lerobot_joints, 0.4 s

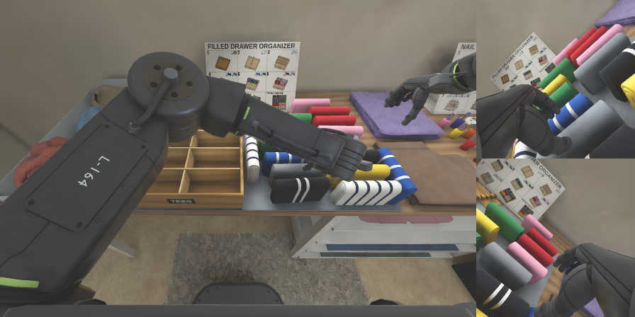R joints 136 77 -125 101 86 -64 23, 524 -419 261, 0 0 -100, 100 0 0, 63, tips 12 1 105, 18 77 106, 4 77 106, -10 77 102, -23 78 90. L joints 105 -17 -109 88 61 -81 113, 458 -193 141, 16 0 -99, -99 -2 -16, 38, tips 12 -14 105, 17 -64 105, 4 -65 105, -11 -65 103, -23 -66 92. Torso joints 677. Base. Head 0 50. Camera 130 -3 547, 64 0 -77, 0 -100 0
{"right_j1.pos": 135.6, "right_j2.pos": 77.4, "right_j3.pos": -124.9, "right_j4.pos": 100.5, "right_j5.pos": 86.4, "right_j6.pos": -63.6, "right_j7.pos": 23.2, "right_grip.pos": 78, "right_thumb_x.pos": 12.4, "right_thumb_y.pos": 1.4, "right_thumb_z.pos": 104.6, "right_index_x.pos": 17.9, "right_index_y.pos": 76.8, "right_index_z.pos": 105.5, "right_middle_x.pos": 3.5, "right_middle_y.pos": 76.6, "right_middle_z.pos": 105.6, "right_ring_x.pos": -10.3, "right_ring_y.pos": 77.3, "right_ring_z.pos": 102.1, "right_little_x.pos": -23.4, "right_little_y.pos": 78.3, "right_little_z.pos": 90.4, "left_j1.pos": 104.9, "left_j2.pos": -17.2, "left_j3.pos": -109.5, "left_j4.pos": 87.6, "left_j5.pos": 60.5, "left_j6.pos": -81.2, "left_j7.pos": 113.2, "left_grip.pos": 47, "left_thumb_x.pos": 12.3, "left_thumb_y.pos": -14.3, "left_thumb_z.pos": 104.6, "left_index_x.pos": 17.3, "left_index_y.pos": -64.1, "left_index_z.pos": 105.5, "left_middle_x.pos": 3.8, "left_middle_y.pos": -64.8, "left_middle_z.pos": 104.9, "left_ring_x.pos": -10.7, "left_ring_y.pos": -65.2, "left_ring_z.pos": 102.5, "left_little_x.pos": -22.8, "left_little_y.pos": -66.5, "left_little_z.pos": 91.7, "t1.pos": 676.5, "forward.pos": 0.0, "left.pos": 0.0, "turn_left.pos": 0.0, "pan.pos": 0.0, "tilt.pos": 50.4}

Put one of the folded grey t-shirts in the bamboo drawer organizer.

{"right_j1.pos": 135.6, "right_j2.pos": 77.4, "right_j3.pos": -124.9, "right_j4.pos": 100.5, "right_j5.pos": 86.4, "right_j6.pos": -63.6, "right_j7.pos": 23.2, "right_grip.pos": 77, "right_thumb_x.pos": 12.5, "right_thumb_y.pos": 1.8, "right_thumb_z.pos": 104.5, "right_index_x.pos": 17.8, "right_index_y.pos": 76.6, "right_index_z.pos": 105.4, "right_middle_x.pos": 3.6, "right_middle_y.pos": 76.7, "right_middle_z.pos": 105.6, "right_ring_x.pos": -10.3, "right_ring_y.pos": 77.4, "right_ring_z.pos": 102.1, "right_little_x.pos": -23.4, "right_little_y.pos": 78.1, "right_little_z.pos": 90.6, "left_j1.pos": 102.1, "left_j2.pos": -17.6, "left_j3.pos": -112.0, "left_j4.pos": 87.5, "left_j5.pos": 57.9, "left_j6.pos": -80.3, "left_j7.pos": 115.2, "left_grip.pos": 47, "left_thumb_x.pos": 12.4, "left_thumb_y.pos": -14.3, "left_thumb_z.pos": 104.6, "left_index_x.pos": 17.3, "left_index_y.pos": -64.2, "left_index_z.pos": 105.5, "left_middle_x.pos": 3.8, "left_middle_y.pos": -64.9, "left_middle_z.pos": 104.9, "left_ring_x.pos": -10.7, "left_ring_y.pos": -65.3, "left_ring_z.pos": 102.5, "left_little_x.pos": -22.9, "left_little_y.pos": -66.5, "left_little_z.pos": 91.7, "t1.pos": 676.5, "forward.pos": 0.1, "left.pos": 0.0, "turn_left.pos": 0.0, "pan.pos": 0.0, "tilt.pos": 50.4}
